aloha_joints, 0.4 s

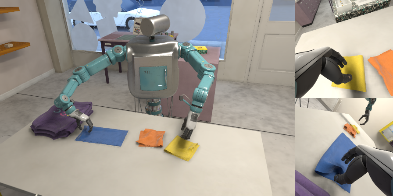R joints 58 62 -54 60 113 -75 -86, 499 -446 837, 1 2 -100, 33 95 2, 51, tips 15 13 124, 21 80 125, 4 80 125. L joints 86 20 -78 48 85 -62 28, 662 128 900, -31 -32 -90, -95 10 29, 34, tips 15 -22 124, 21 -71 125, 4 -71 125. Torso joints 278. Base. Camera 1570 -64 1618, -88 1 -48, 3 100 -4
[1.506, 0.346, -1.370, 0.832, 1.488, -1.076, 0.495, 0.36, 0.015, -0.022, 0.124, 0.021, -0.071, 0.125, 0.004, -0.071, 0.125, 1.015, 1.076, -0.938, 1.044, 1.978, -1.306, -1.502, 0.54, 0.015, 0.013, 0.124, 0.021, 0.080, 0.125, 0.004, 0.080, 0.125, 0.278, 0.000, 0.000, 0.000]

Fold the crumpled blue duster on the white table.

[1.506, 0.347, -1.370, 0.834, 1.488, -1.076, 0.495, 0.36, 0.015, -0.022, 0.124, 0.021, -0.071, 0.125, 0.004, -0.071, 0.125, 1.037, 1.019, -0.940, 0.940, 1.972, -1.369, -1.602, 0.46, 0.015, 0.020, 0.124, 0.021, 0.076, 0.125, 0.004, 0.078, 0.125, 0.278, 0.000, 0.000, 0.001]
